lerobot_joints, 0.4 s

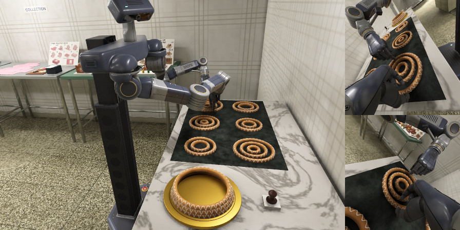R joints -25 74 -75 43 96 -63 -51, 402 279 38, 0 0 -100, -34 94 0, 12, tips 15 28 125, 15 66 126, 7 43 74, -10 40 66, -21 39 60. L joints 94 57 -68 82 91 -103 -84, 341 444 37, 0 0 -100, -34 94 0, 13, tips 15 -27 125, 15 -66 125, 6 -43 74, -10 -40 66, -21 -39 59. Torso joints 574. Base. Camera 458 -1044 617, -21 88 -43, 98 20 -5
{"right_j1.pos": -25.1, "right_j2.pos": 74.1, "right_j3.pos": -74.6, "right_j4.pos": 42.9, "right_j5.pos": 96.0, "right_j6.pos": -62.9, "right_j7.pos": -51.1, "right_grip.pos": 13, "right_thumb_x.pos": 15.1, "right_thumb_y.pos": 27.5, "right_thumb_z.pos": 124.8, "right_index_x.pos": 15.0, "right_index_y.pos": 66.5, "right_index_z.pos": 125.5, "right_middle_x.pos": 6.6, "right_middle_y.pos": 43.1, "right_middle_z.pos": 74.3, "right_ring_x.pos": -10.0, "right_ring_y.pos": 40.1, "right_ring_z.pos": 65.8, "right_little_x.pos": -21.4, "right_little_y.pos": 38.7, "right_little_z.pos": 59.6, "left_j1.pos": 94.4, "left_j2.pos": 56.8, "left_j3.pos": -68.2, "left_j4.pos": 82.4, "left_j5.pos": 90.9, "left_j6.pos": -102.8, "left_j7.pos": -84.3, "left_grip.pos": 13, "left_thumb_x.pos": 14.8, "left_thumb_y.pos": -27.1, "left_thumb_z.pos": 124.6, "left_index_x.pos": 14.9, "left_index_y.pos": -66.5, "left_index_z.pos": 125.3, "left_middle_x.pos": 6.4, "left_middle_y.pos": -43.5, "left_middle_z.pos": 74.4, "left_ring_x.pos": -9.6, "left_ring_y.pos": -40.4, "left_ring_z.pos": 66.3, "left_little_x.pos": -21.4, "left_little_y.pos": -39.3, "left_little_z.pos": 59.3, "t1.pos": 573.6, "forward.pos": 0.0, "left.pos": 0.0, "turn_left.pos": 0.0}

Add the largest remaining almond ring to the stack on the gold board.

{"right_j1.pos": -24.6, "right_j2.pos": 73.9, "right_j3.pos": -74.7, "right_j4.pos": 43.5, "right_j5.pos": 95.9, "right_j6.pos": -62.9, "right_j7.pos": -51.0, "right_grip.pos": 13, "right_thumb_x.pos": 15.0, "right_thumb_y.pos": 27.6, "right_thumb_z.pos": 124.8, "right_index_x.pos": 14.8, "right_index_y.pos": 66.2, "right_index_z.pos": 125.5, "right_middle_x.pos": 5.7, "right_middle_y.pos": 43.7, "right_middle_z.pos": 73.8, "right_ring_x.pos": -10.1, "right_ring_y.pos": 40.1, "right_ring_z.pos": 65.1, "right_little_x.pos": -21.2, "right_little_y.pos": 38.8, "right_little_z.pos": 59.7, "left_j1.pos": 94.2, "left_j2.pos": 56.9, "left_j3.pos": -68.1, "left_j4.pos": 82.3, "left_j5.pos": 90.9, "left_j6.pos": -102.8, "left_j7.pos": -84.2, "left_grip.pos": 13, "left_thumb_x.pos": 15.5, "left_thumb_y.pos": -27.2, "left_thumb_z.pos": 124.6, "left_index_x.pos": 14.7, "left_index_y.pos": -66.2, "left_index_z.pos": 125.3, "left_middle_x.pos": 6.4, "left_middle_y.pos": -43.6, "left_middle_z.pos": 74.6, "left_ring_x.pos": -9.7, "left_ring_y.pos": -40.4, "left_ring_z.pos": 66.3, "left_little_x.pos": -21.5, "left_little_y.pos": -39.5, "left_little_z.pos": 59.3, "t1.pos": 573.6, "forward.pos": 0.0, "left.pos": 0.1, "turn_left.pos": 0.0}
